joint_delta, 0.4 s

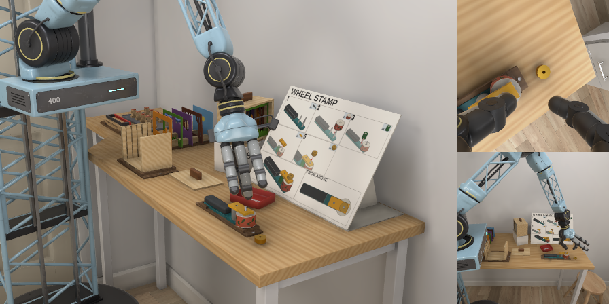R joints -17 41 -9 109 -20 11 72, 774 86 110, 36 -10 -93, 69 -65 33, 37, tips 0 -31 175, 30 125 157, 0 29 178, -30 122 160. Torso joints 611. Base. Camera 1678 -856 609, -68 67 -30, 70 72 0

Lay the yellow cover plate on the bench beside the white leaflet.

R344511349576656377713501t500499500m500500500r500504496 B500500500
